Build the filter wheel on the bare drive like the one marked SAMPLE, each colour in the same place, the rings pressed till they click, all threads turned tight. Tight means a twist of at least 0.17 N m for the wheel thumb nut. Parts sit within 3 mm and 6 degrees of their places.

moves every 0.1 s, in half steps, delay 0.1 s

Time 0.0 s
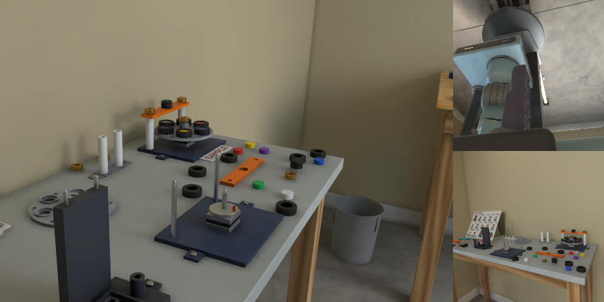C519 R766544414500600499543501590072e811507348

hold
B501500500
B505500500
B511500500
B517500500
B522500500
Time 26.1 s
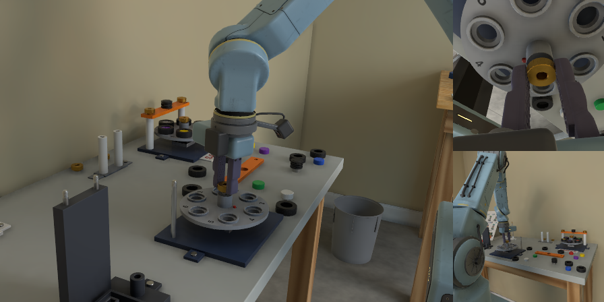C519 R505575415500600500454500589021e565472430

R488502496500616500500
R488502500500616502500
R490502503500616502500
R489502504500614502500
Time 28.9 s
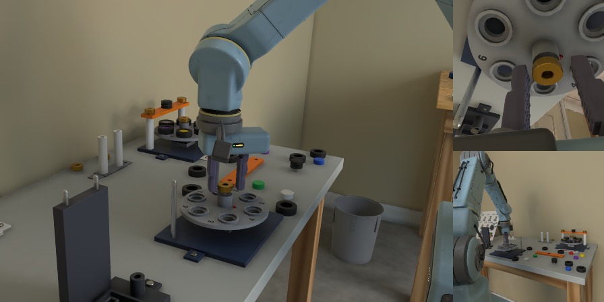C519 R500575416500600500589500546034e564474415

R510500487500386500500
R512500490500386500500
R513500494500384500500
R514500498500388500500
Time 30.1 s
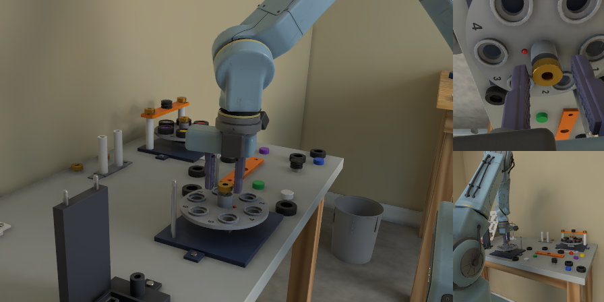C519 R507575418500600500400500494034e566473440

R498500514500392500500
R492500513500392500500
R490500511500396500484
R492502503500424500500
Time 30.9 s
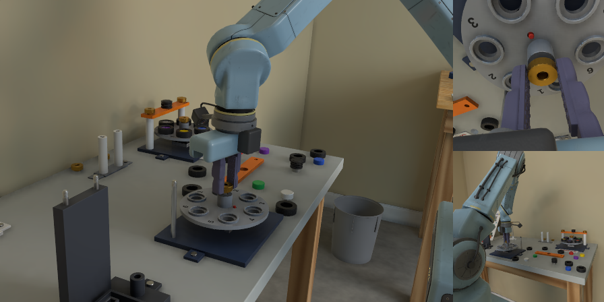C519 R506575419500600500422500437023e565476448

R502500488498606500500
R502500488500612500500
R498500488500610500500
R496500487500612502500
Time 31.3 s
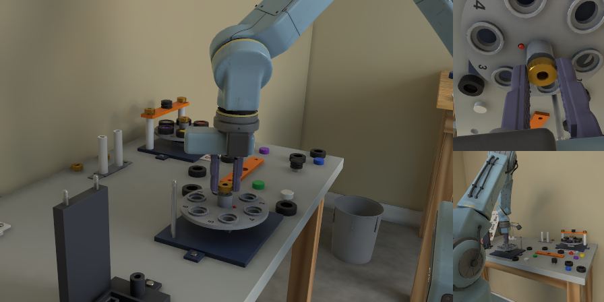C519 R506575417500600500401500514022e565473440

R494500489500614502500
R491500491500618500500
R489500492500616502500
R489500494500616502500
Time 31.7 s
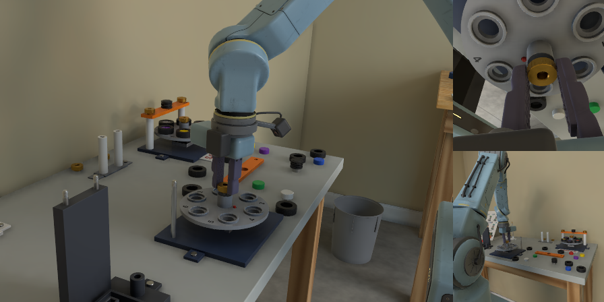C519 R505575415500600500446500584022e565472430

R488500496500618502500
R488500498500614500500
R488500500500616500500
R490500503500614502500
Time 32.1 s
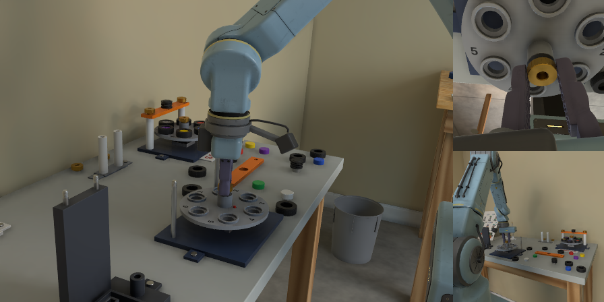C519 R502576415500600500542500591022e565473422

R491500505500614502500
R493500507500616502500
R495498509500614502500
R497498510498616502500
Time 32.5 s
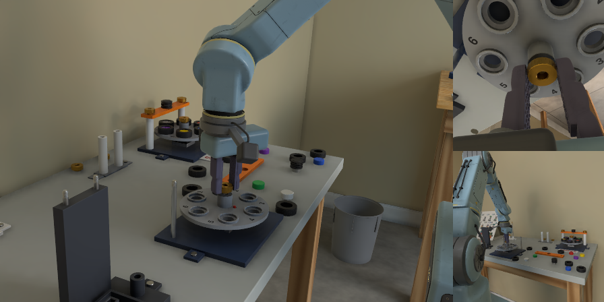C519 R501576417500600501593500536022e564474414

R499498510498616502500
R503498508500616502500
R505498509500614500500
R507498507500614500500
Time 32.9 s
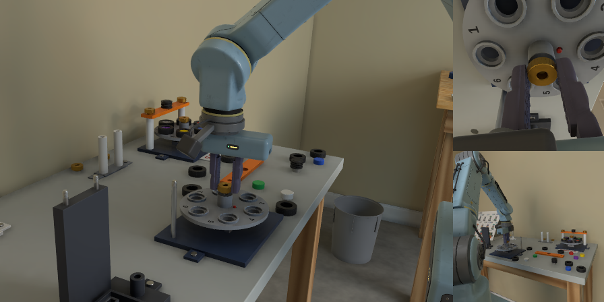C519 R501576419500600500587500451022e564476406

R509498505500614502500
R510498503500602502500
R506498501500556500500
R502498498
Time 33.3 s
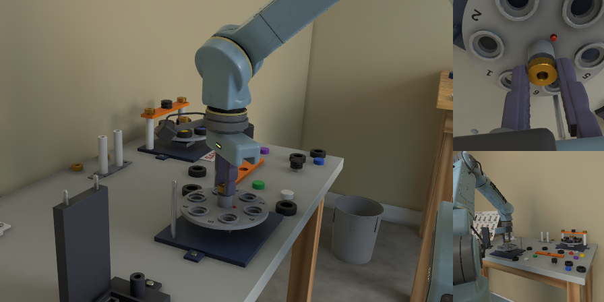C519 R502576420500600500535500406022e565477398

hold
hold
R500498498500498500512
R498498500500490500500
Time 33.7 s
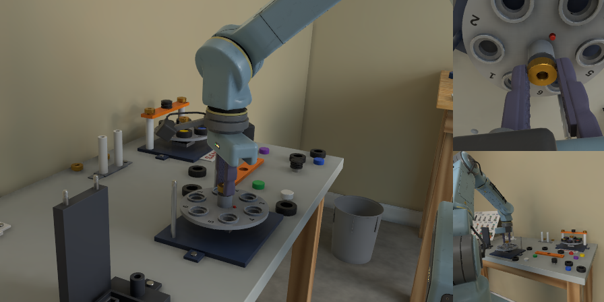C519 R502576420500600500535500406024e565477398

R494500499500450500500
R488500498500406498500
R489500494500388498500
R492500489500384498500
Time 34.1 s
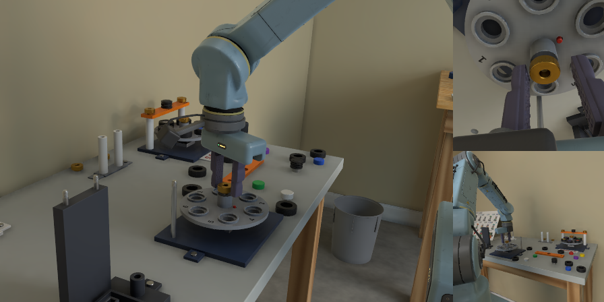C519 R500576420500600500581500442034e564476405

R494500487500384500500
R496500487500384500500
R500500486500388498500
R504500484500386498500
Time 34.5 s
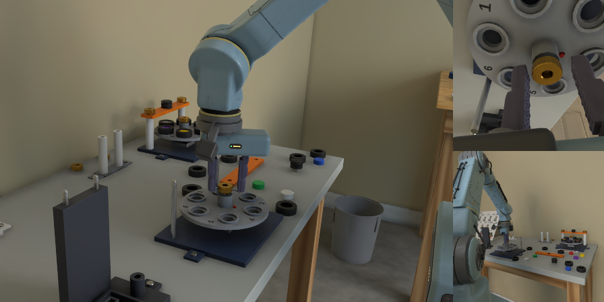C519 R500576417500600500597500525034e564475413

R508500487500384500500
R510500489500386500500
R512500490500386498500
R513502494502386498500
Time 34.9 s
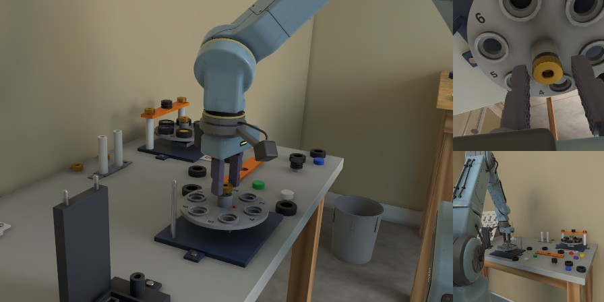C519 R502576414500600500532500595034e564473421

R514500498500386500500
R514500500500384500500
R516500504500388500500
R515500506500384500500
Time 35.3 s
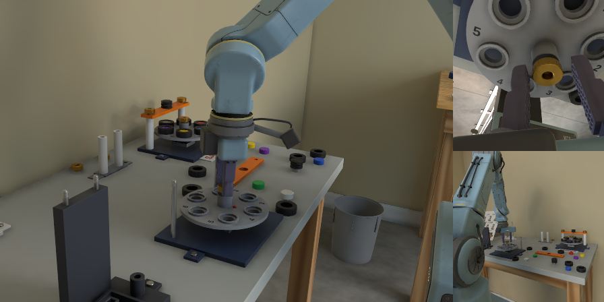C519 R505576414500600500456500590034e565472429

R511500510500386500500
R508500511500388500500
R506500513500388500500
R504500515500390500500
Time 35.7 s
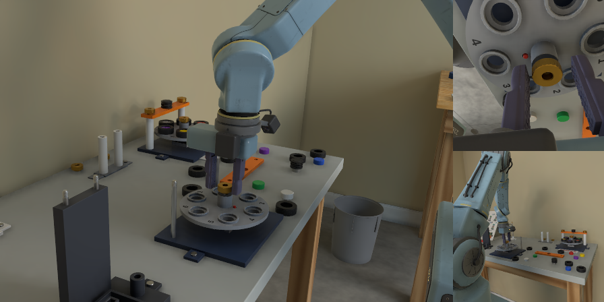C519 R507575417500600500401500514034e566473438

R500502514500390500500
R498502514502392500500
R494500513502392500500
R491500509500398498484
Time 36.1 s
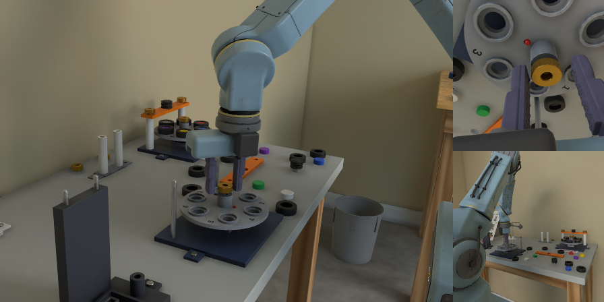C519 R506575420500600500423500436034e565475447

R491500505500424498500
R494500499500468500500
R499500494500520500500
R503500492498570500500
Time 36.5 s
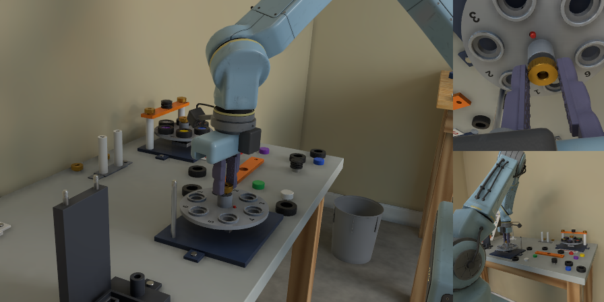C519 R505576420500600500429500429023e564477450

R504500488498598502500
R504500488500610502492
R500500486500612500500
R498500486500612500500
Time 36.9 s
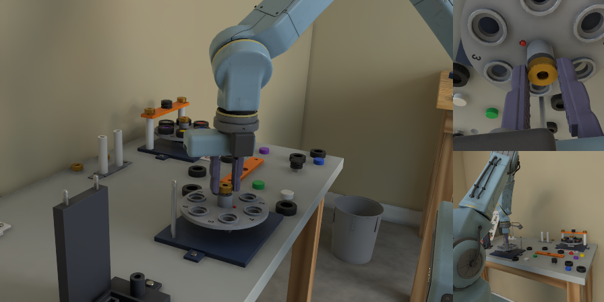C519 R506576418500600500400500493023e565474442

R496500487500612502500
R494500487500616502500
R492500489500616502500
R489500490500616502500
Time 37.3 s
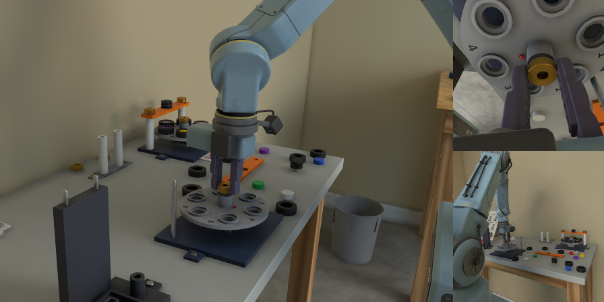C519 R505576416500600500437500578023e565472433

R489500492500616502500
R486500496500618502500
R486500498500616502500
R488500500500618502500
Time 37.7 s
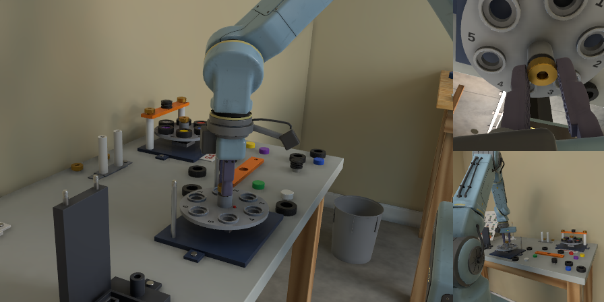C519 R503576415500600500521500598023e565473424

R490500503500616502500
R491500505500616500500
R493500507500616500500
R495500509500616502500
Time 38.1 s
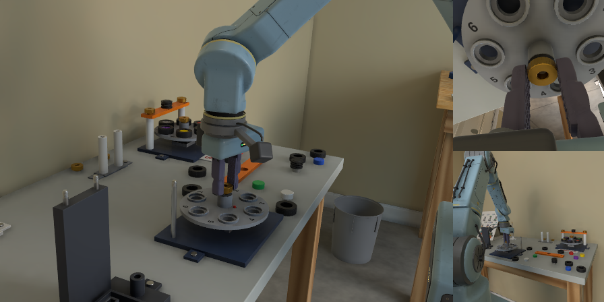C519 R501576416500600500583500556023e564474416

R497500510500616502500
R501500508500614502500
R503500508500614502500
R505498509498612502500
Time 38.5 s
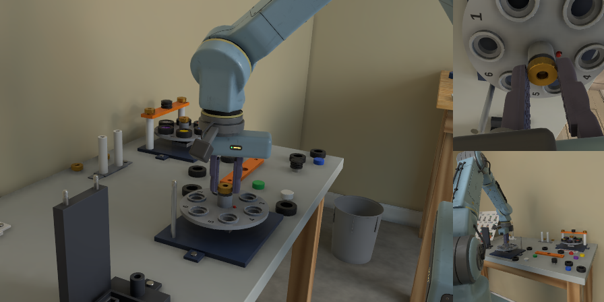C519 R501576418500600501596500470023e564475408

R507498507498614502500
R509498505500616502500
R510498501500600500500
R506498499500558500500
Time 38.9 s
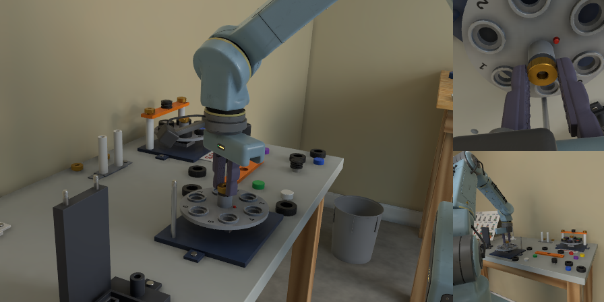C519 R502576420500600500542500409022e564477399

hold
hold
R500498498500498500511
R498498500500490500500
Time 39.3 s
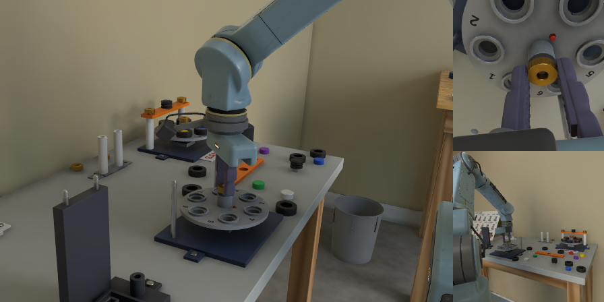C519 R502576420501600500536500407028e564478398

R494498499500450500500
R488500498500406500500
R489500494500388500500
R491500491500384498500
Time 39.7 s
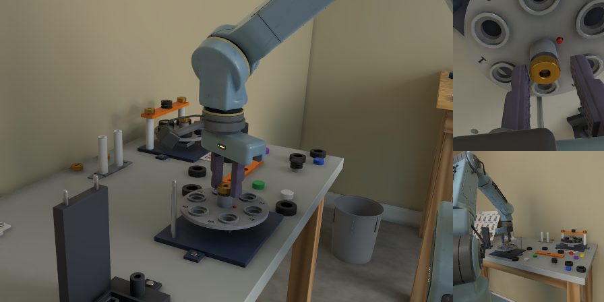C519 R500576419500600500587500451034e564476405

R494500487500386500500
R496500485500386500500
R500500486500386498500
R502500484500384498500
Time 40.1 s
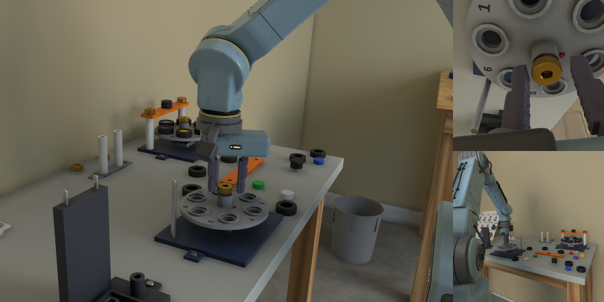C519 R500576417500600500597500525034e563475413

R508500487500384500500
R512500490500388500500
R511500492500386500500
R513502494500384500500
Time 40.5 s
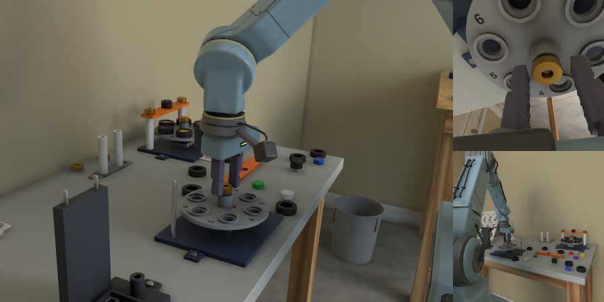C519 R502576414500600500542500591034e564473421

R515500496502384500500
R514500500502386500500
R516500504500386498500
R515500508500386498500
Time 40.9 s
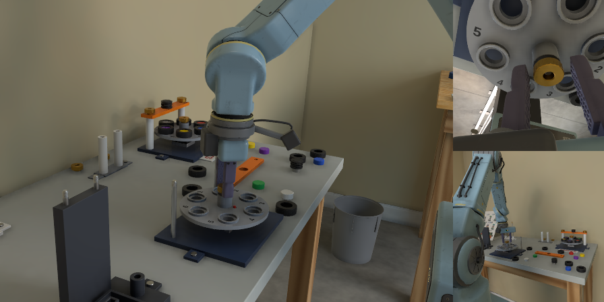C519 R505576414500600500456500590034e565472429

R511500508500388500500
R509500509500388500500
R506500515500388500500
R504500515500390500500
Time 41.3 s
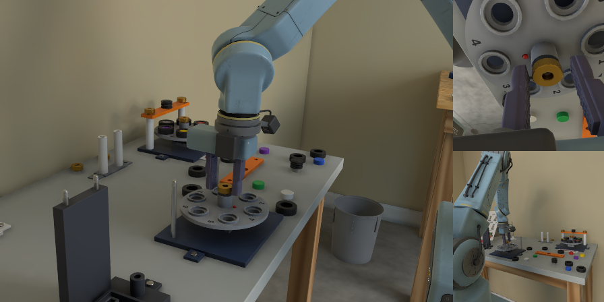C519 R507576417500600500401500515034e566473438

R500500514500390500500
R498502514500390500500
R494502511500392500500
R491500509500394500484
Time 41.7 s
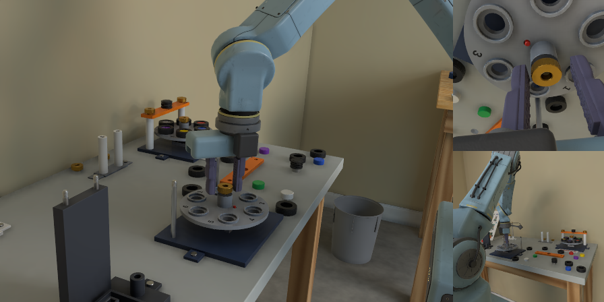C519 R506576419500600500416500445034e565475447

R489500504500424500500
R494500499500468500500
R501500496500520500500
R503500492500570500493
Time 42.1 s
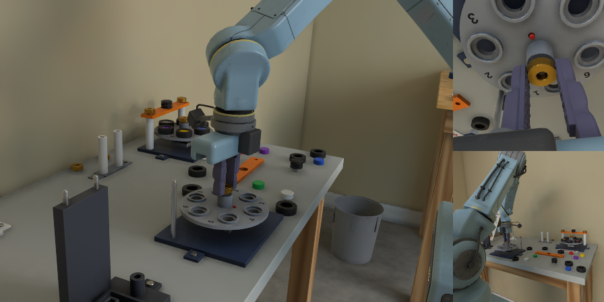C519 R505576420500600500434500425022e564477450

R505500491500598500500
R504500488500608500500
R502500488500612500500
R500500488500612500500
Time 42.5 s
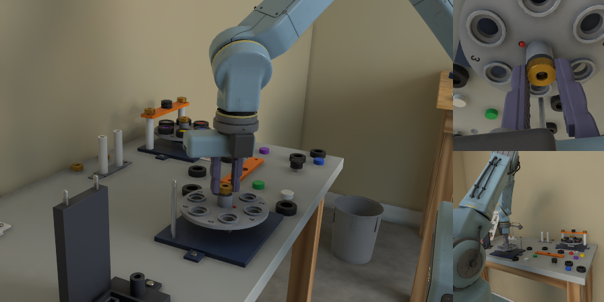C519 R506576418500600500400500493021e565474442

R498500488500612500500
R496500489500612500500
R494500489500614502500
R491500491500616502500
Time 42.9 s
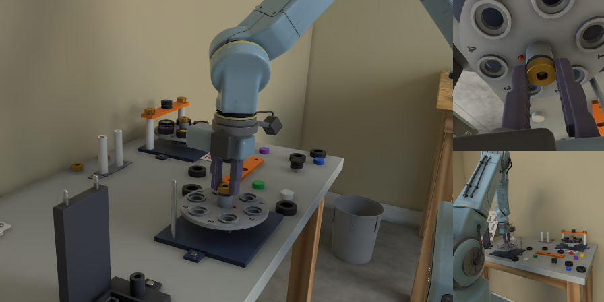C519 R505576416500600500438500578021e565473433

R489500492500618502500
R488500496500616502500
R488500498500618502500
R488500500500616502500
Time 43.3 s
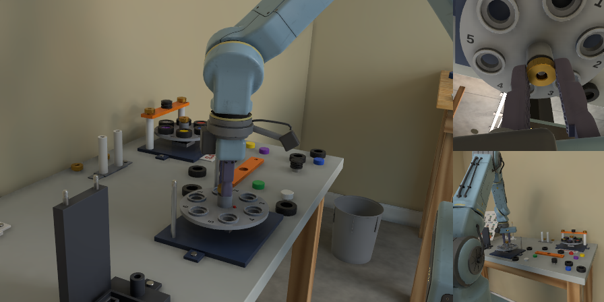C519 R503576415500600500522500598021e565473424

R490500503500614502500
R491500505498614502500
R491500507498616502500
R495500509500614502500
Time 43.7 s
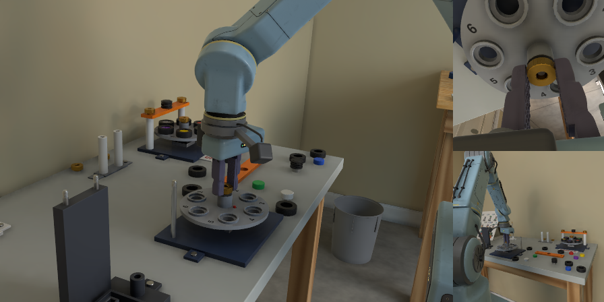C519 R501576416500600500589500546021e564474416

R497500510500614502500
R499500510500614502500
R501500510500616502500
R503500508500614502500
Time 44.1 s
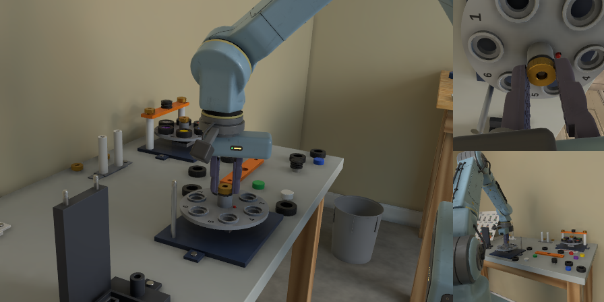C519 R501576418501600500596500472021e564475408

R505500509500616502500
R507498507500616502500
R507498505500600502500
R504498503500558502500
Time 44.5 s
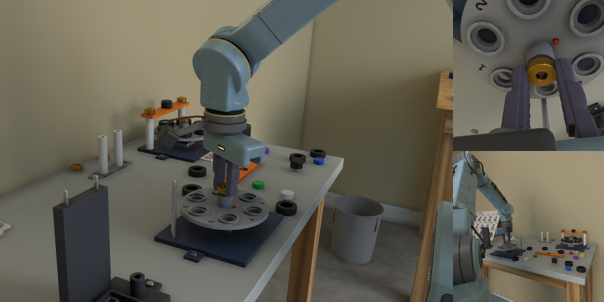C519 R502576420501600500538499407021e564478399

R502498500
hold
hold
R500498502500500500513
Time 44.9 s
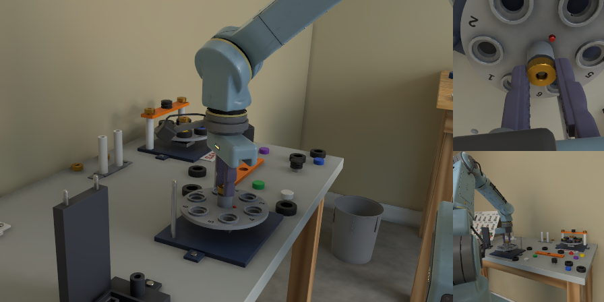C519 R502576420501600500535499406021e564478398

R498498502500492500500
R494500501500452500500
R488500498500410500500
R489500494500392500500
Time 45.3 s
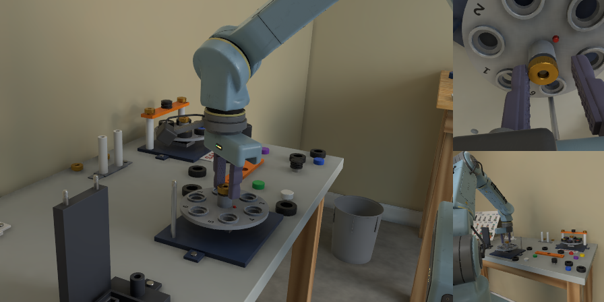C519 R501576420500600500566500424034e564477403

R492502489500388500500
R494500487500390500500
R496500485500390500500
R500500486500388500500
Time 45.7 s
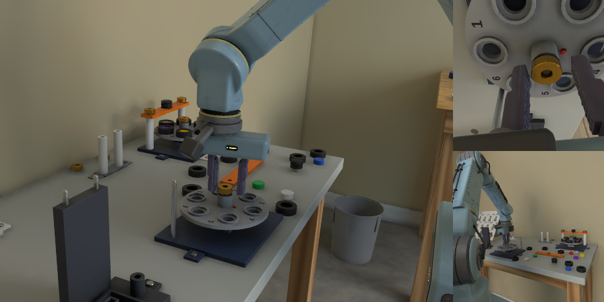C519 R500576417500600500599500512034e563475411

R502500486502388500500
R506500487502390498500
R510500487500388498500
R511500492500390500500
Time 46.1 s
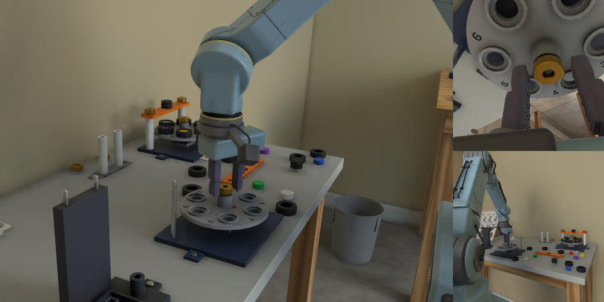C519 R501576414500600500565500576034e564474418

R513500494500388500500
R515500496500388498500
R514500498500388498500
R514500502500390500500
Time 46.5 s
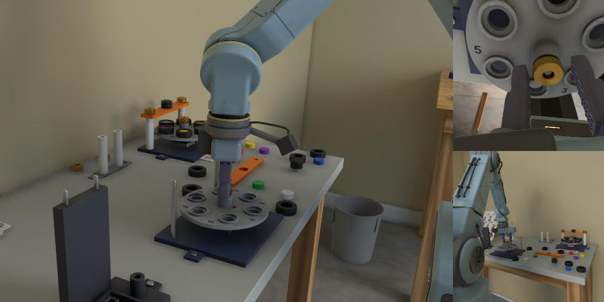C519 R504576414500600500485500599034e565473426

R513500506500390500500
R513500508500390500500
R511502510500388500500
R508500513500388500500
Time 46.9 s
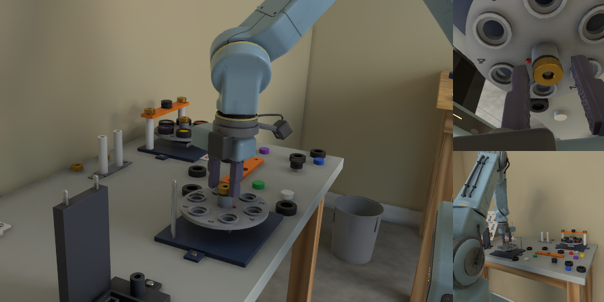C519 R507576416500600500410500545034e565472435

R504500515500388500500
R502500514500392500500
R500502514500392500500
R496500512500394500500
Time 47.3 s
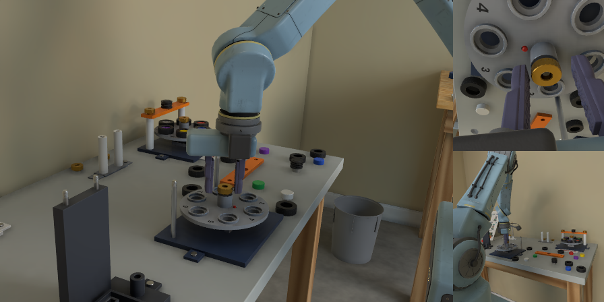C519 R507576418500600500403500474034e565474444

R491500509500396500484
R491500505500432500500
R494500501
R499500494500530500500
